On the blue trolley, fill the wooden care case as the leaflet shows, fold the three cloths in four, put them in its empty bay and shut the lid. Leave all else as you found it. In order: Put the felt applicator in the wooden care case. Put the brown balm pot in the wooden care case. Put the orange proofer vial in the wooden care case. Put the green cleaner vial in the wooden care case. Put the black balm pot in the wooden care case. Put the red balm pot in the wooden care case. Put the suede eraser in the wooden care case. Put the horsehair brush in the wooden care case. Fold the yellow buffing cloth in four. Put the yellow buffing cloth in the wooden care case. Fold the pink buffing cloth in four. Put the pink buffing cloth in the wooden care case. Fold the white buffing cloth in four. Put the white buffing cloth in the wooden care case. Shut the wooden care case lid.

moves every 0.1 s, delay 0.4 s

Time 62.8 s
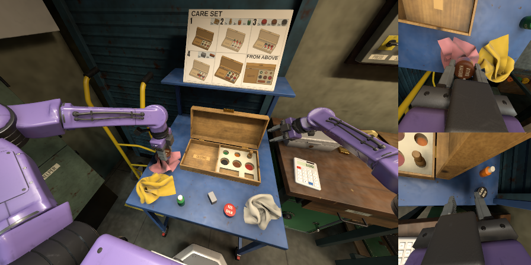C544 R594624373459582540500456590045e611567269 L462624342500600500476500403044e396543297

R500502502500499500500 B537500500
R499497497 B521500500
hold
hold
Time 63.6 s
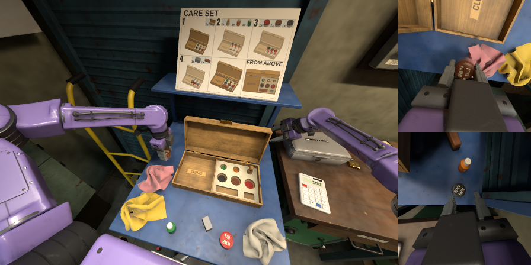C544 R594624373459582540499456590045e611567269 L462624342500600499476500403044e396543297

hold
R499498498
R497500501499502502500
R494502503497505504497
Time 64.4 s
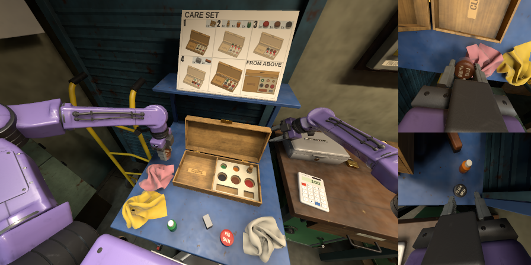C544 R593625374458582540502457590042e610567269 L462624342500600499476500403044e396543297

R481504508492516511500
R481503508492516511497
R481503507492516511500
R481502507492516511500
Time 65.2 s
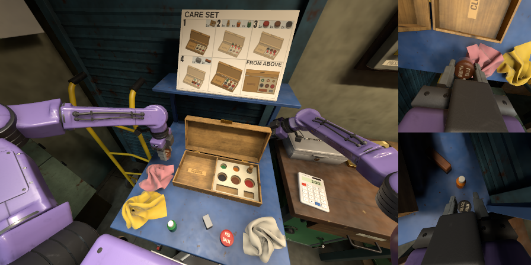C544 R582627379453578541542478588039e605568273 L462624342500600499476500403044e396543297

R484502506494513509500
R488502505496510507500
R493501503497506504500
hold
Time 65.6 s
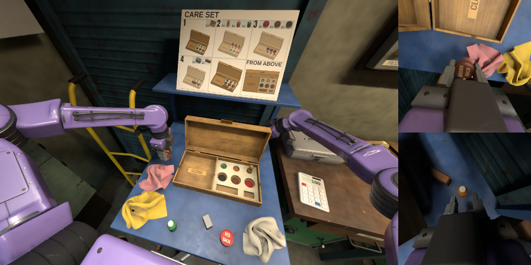C544 R575628381451576544560492580036e603568275 L462624342500600499476500403044e396543297

hold
hold
hold
R499502502
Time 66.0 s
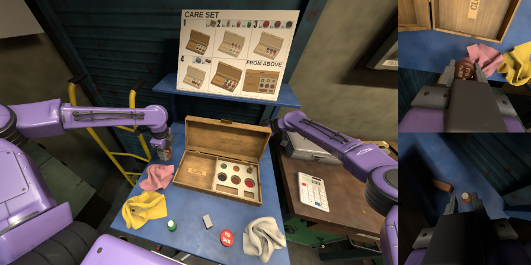C544 R572628383451575545567500574036e602568276 L462624342500600499476500403044e396543297

R497504504
R494509507501500501500
R492511508501500501497
R492511508
R494509507
hold
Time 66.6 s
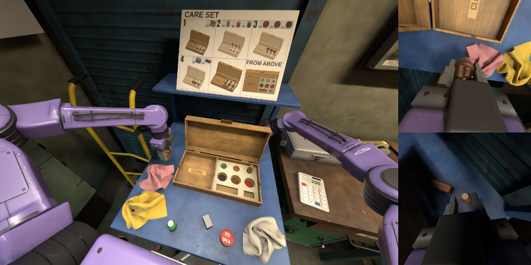C544 R572629384451575545567500574036e600569277 L462624342500600499476500403044e396543297

hold
hold
R499500500500500500495
hold
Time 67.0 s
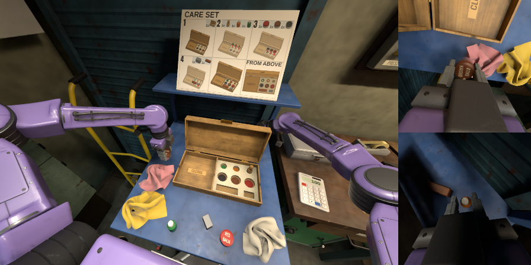C544 R569633386450574545567500574033e597572280 L462624342500600499476500403044e396543297

R500500500500500500495
hold
R500500500500500500495
hold
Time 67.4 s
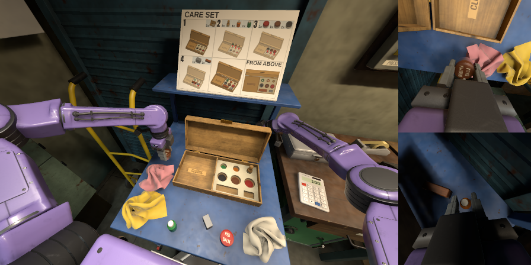C544 R569633386450574545567500574028e597572280 L462624342500600499476500403044e396543297

R500500500500500500495
hold
hold
hold
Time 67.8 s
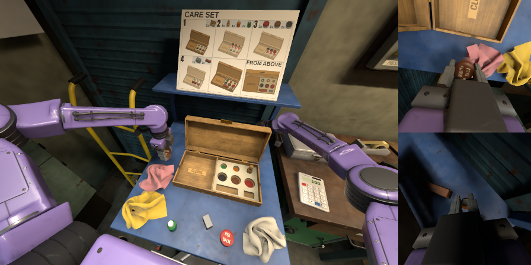C544 R569633386450574545567500574018e597572280 L462624342500600499476500403044e396543297

R502497496501497501495
R504494493502493503500
R507492486504488505504
R510491480504484505500
R512492475504482505500
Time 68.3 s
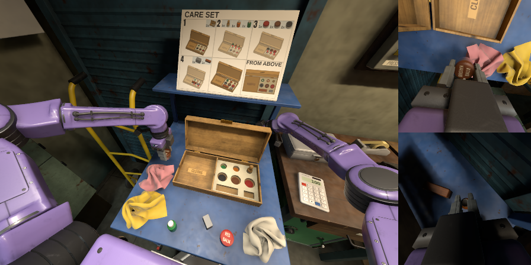C544 R569633386450574545567500574017e597573280 L462624342500600499476500403044e396543297

R513492471503482505500
R516493468502487503500
R520492466501492501500
R524490466499498499500
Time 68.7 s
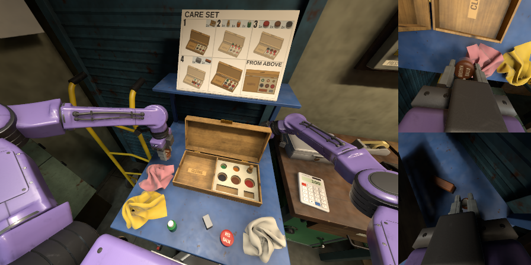C544 R572630381439569539554500584017e601574277 L462624342500600499476500403044e396543297

R526489466498502497500e533487466
R526487467497506496500e531483464
R525487467497508495500
R518487465497511496500
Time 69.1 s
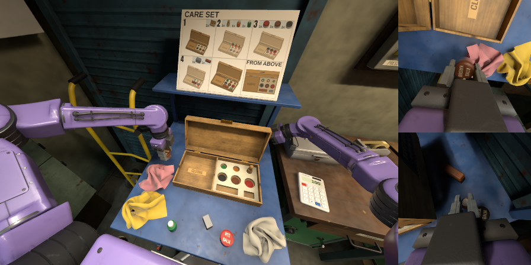C544 R578628370434567533544499590017e610573269 L462624342500600499476499403044e396543297

R510488462497512497500
R504488460498514498500
R500488459498514498500
R496489460499514499500
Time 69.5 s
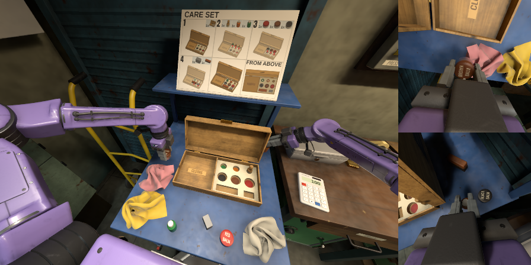C544 R586624359440571537552499586017e620567256 L462624342500600499476499403044e396543297

R492490462499513499500
R483491465499511500500
R476492468499509500500e506496469
R471493470499508500500
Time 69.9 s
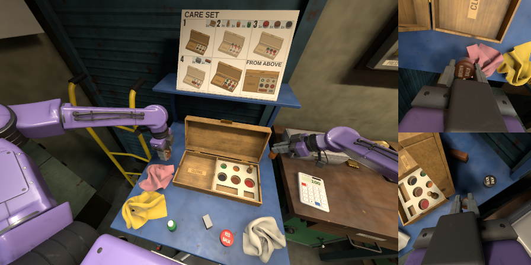C544 R587620345449573545565499576017e627560240 L462624342500600499476499403044e396543297

R469494471500508500500
R469494472500508500500
R468495473500508500500
R466496480500507501500
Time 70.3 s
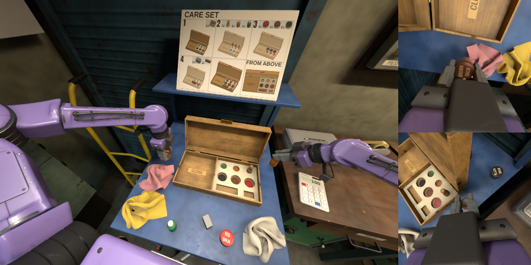C544 R580617334455574550574500567017e630558228 L462624342500600499476499403044e396543297

R464498489500507500500
R462501500499506500500e488473524
R460502508499506500500
R459504512500505501500
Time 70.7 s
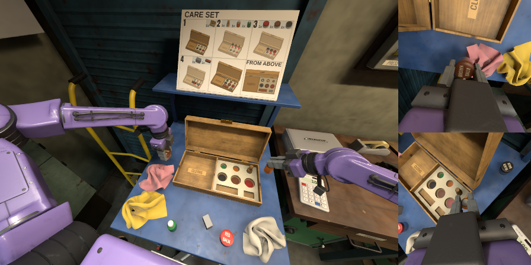C544 R569615325460574554580500560017e630555223 L462624342500600499476500403044e396543297

R460505515500505501500
R466510519
R472514523
R479516523
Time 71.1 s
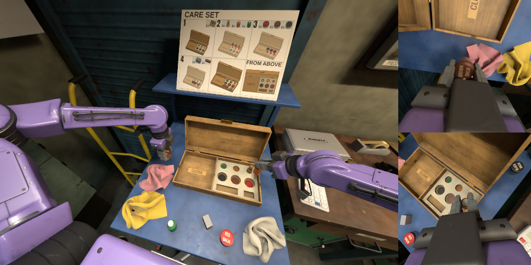C544 R557616326464574556584500554017e624545233 L462624342500600499476500403044e396542297

R486514520
R493508513501501500500
hold
R499500502
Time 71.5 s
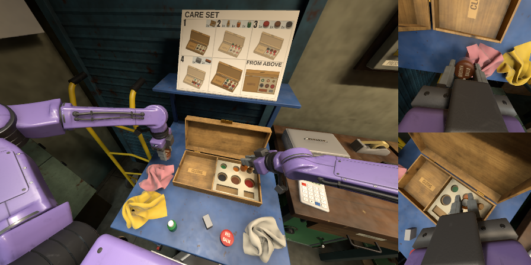C544 R546620333465574557585500552017e616540247 L462624342500600500476500403044e396542297

hold
R500500500
hold
R500501500
